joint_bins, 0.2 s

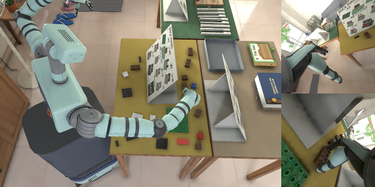R joints 74 48 -68 55 123 -53 -48, 677 -231 803, 19 -8 -98, 41 91 0, 69, tips 13 -2 105, 17 80 107, 3 80 105. L joints -36 88 82 120 131 -104 56, 351 438 1122, 0 0 -100, -100 0 0, 81, tips 13 10 103, 18 -89 104, 3 -90 105. Torso joints 195. Base. Camera 78 -683 2014, 26 44 -86, 86 -51 0

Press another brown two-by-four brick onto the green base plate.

127 126 129 126 128 128 126 210 127 129 127 128 128 128 128 127 128 128 128 128 128 128 128 128 255 128 128 128 128 128 128 128 128 128 128 128 128 128
